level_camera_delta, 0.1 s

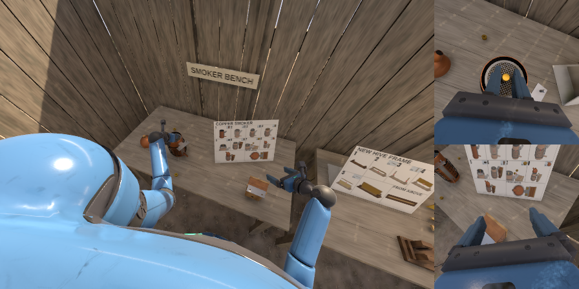R 297 648 322, -30 64 70, 92 0 39, 94. L -285 726 634, 12 71 69, 99 0 -17, 26. Base. Head 23 52. Camera 904, 0 79 61, 100 0 0

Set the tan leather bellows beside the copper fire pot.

R500502499500499501500 L500497500 B500500500
